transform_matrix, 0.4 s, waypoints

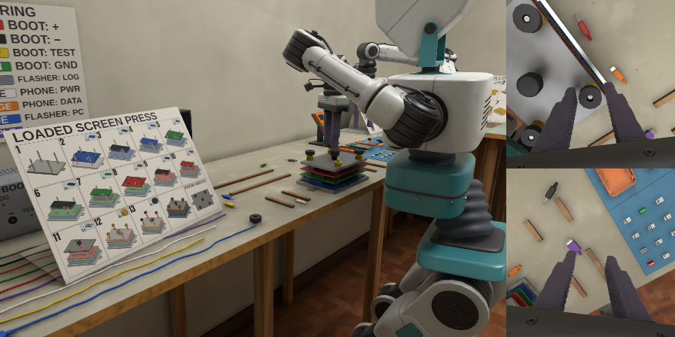R 341 -303 147, 0 0 -100, -78 -63 0, 40. L 368 -84 104, 0 0 -100, 78 -62 0, 38. Base. Camera -136 1072 390, 56 -78 -28, -82 -58 -1
right matrix: 0.630 -0.776 0.001 0.341 -0.776 -0.630 -0.002 -0.303 0.002 0.001 -1.000 0.147; gripper: 0.040
left matrix: 0.621 0.784 0.000 0.368 0.784 -0.621 -0.001 -0.084 -0.001 0.001 -1.000 0.104; gripper: 0.038
base: 0.000 0.000 0.000

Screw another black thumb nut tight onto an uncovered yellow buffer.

right matrix: 0.630 -0.776 0.001 0.341 -0.776 -0.630 -0.002 -0.304 0.002 0.000 -1.000 0.146
left matrix: 0.721 0.693 0.000 0.368 0.693 -0.721 0.002 -0.084 0.001 -0.001 -1.000 0.104; gripper: 0.023
